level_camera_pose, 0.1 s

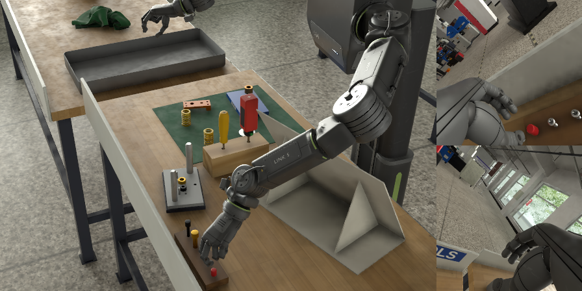R -223 798 1838, -43 90 6, -89 -44 12, 29, tips 12 19 105, 20 60 106, 5 59 106, -8 34 56, -17 33 50. L -15 1010 1026, -2 100 -2, 73 3 68, 23, tips 12 -22 104, 20 -58 105, 5 -57 105, -8 -34 55, -18 -33 50. Base. Camera 1093, 0 56 83, 100 1 0
R444700709457590506411456512029t500500500i500500500m500500500r500500500l500500500 L496753507498600498573503568023t500500500i500500500m500500500r500500500l500500500 B500500500

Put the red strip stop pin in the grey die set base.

R444699709r500500499 L496754506498600498573503568023
